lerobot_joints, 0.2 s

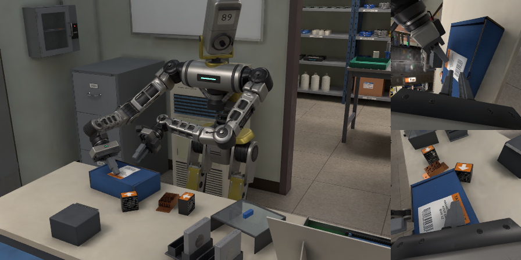R joints 47 27 -33 63 -98 76 -65, 578 -155 91, 18 69 -70, 97 -25 0, 0. L joints 46 -9 -84 85 -14 -88 -9, 462 -143 109, 86 -7 -50, -50 4 -87, 14. Torso joints 457. Base. Camera 1736 913 791, -81 -49 -32, -51 86 -1
{"right_j1.pos": 46.6, "right_j2.pos": 27.3, "right_j3.pos": -32.7, "right_j4.pos": 63.1, "right_j5.pos": -97.9, "right_j6.pos": 75.8, "right_j7.pos": -65.5, "right_grip.pos": 0, "left_j1.pos": 46.1, "left_j2.pos": -8.6, "left_j3.pos": -83.6, "left_j4.pos": 85.4, "left_j5.pos": -14.3, "left_j6.pos": -88.4, "left_j7.pos": -9.5, "left_grip.pos": 13, "t1.pos": 457.2, "forward.pos": 0.0, "left.pos": 0.0, "turn_left.pos": 0.0}

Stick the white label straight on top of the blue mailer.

{"right_j1.pos": 46.7, "right_j2.pos": 27.1, "right_j3.pos": -33.0, "right_j4.pos": 62.5, "right_j5.pos": -98.2, "right_j6.pos": 75.8, "right_j7.pos": -65.5, "right_grip.pos": 0, "left_j1.pos": 45.3, "left_j2.pos": -8.4, "left_j3.pos": -84.6, "left_j4.pos": 89.9, "left_j5.pos": -14.9, "left_j6.pos": -92.7, "left_j7.pos": -9.5, "left_grip.pos": 13, "t1.pos": 456.8, "forward.pos": 0.0, "left.pos": 0.0, "turn_left.pos": 0.0}
